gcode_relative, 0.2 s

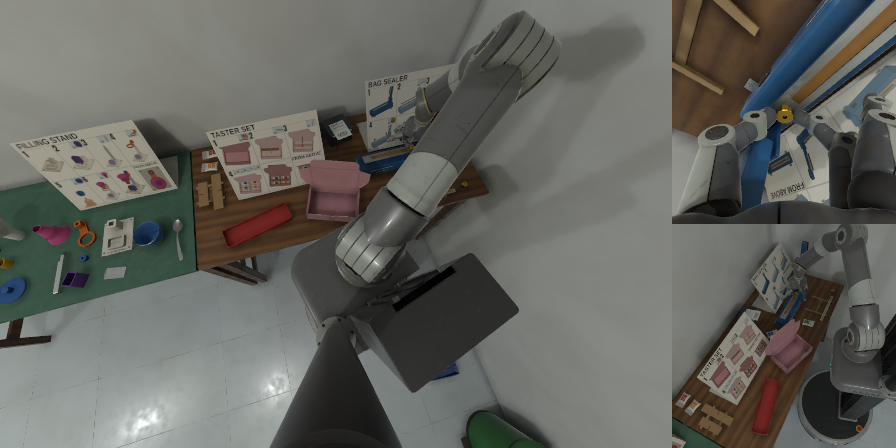R 407 -521 103, 8 -19 -98, 93 38 0, 21, tips 0 -22 175, 30 106 171, 0 22 177, -30 102 173. Camera -12 127 912, 31 -18 -93, -51 -86 0

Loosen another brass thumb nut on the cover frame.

G91 G1 X1.2 Y0.2 Z0.2 A-0.3 B0.1 C-11.0 S23.8
M100 (thumb) 0.0 -4.3 1.1
M100 (middle) 0.0 5.5 1.2
M100 (ring) 0.0 1.1 -0.1
